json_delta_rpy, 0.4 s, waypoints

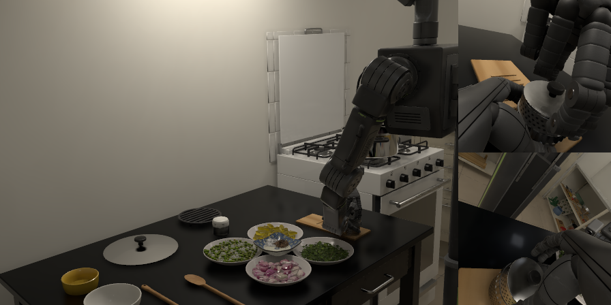R 338 -172 87, 0 1 -100, -73 69 1, 67, tips 13 0 105, 20 79 105, 5 79 106, -8 34 55, -18 33 50. L 343 -171 31, -33 -78 -54, -92 39 0, 49, tips 12 -7 105, 19 -67 105, 5 -68 105, -9 -36 47, -18 -35 42. Base. Camera -425 1407 728, 63 -74 -23, -77 -64 -4

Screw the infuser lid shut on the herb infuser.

{"right": {"position": {"x": 1.5, "y": 1.3, "z": -10.0}, "rotation": {"roll": -0.5, "pitch": 0.1, "yaw": 43.9}, "grip": 0.84, "thumb": {"thumb_x": -0.3, "thumb_y": -0.7, "thumb_z": 0.0}, "index": {"index_x": -0.1, "index_y": 0.1, "index_z": -0.1}, "middle": {"middle_x": 0.0, "middle_y": 0.2, "middle_z": 0.0}, "little": {"little_x": -0.4, "little_y": 0.1, "little_z": -1.3}}, "left": {"position": {"x": 0.3, "y": 1.0, "z": -0.6}, "rotation": {"roll": 0.2, "pitch": -0.2, "yaw": 0.1}, "grip": 0.43, "thumb": {"thumb_x": 2.0, "thumb_y": -36.0, "thumb_z": -7.9}, "index": {"index_x": -0.6, "index_y": 16.8, "index_z": -3.7}, "middle": {"middle_x": -0.6, "middle_y": 18.0, "middle_z": -4.6}, "ring": {"ring_x": -0.2, "ring_y": -0.2, "ring_z": -0.1}, "little": {"little_x": 0.6, "little_y": 1.0, "little_z": 0.9}}, "base": {"forward": 0.0, "left": -0.3, "turn_left": 0.0}}
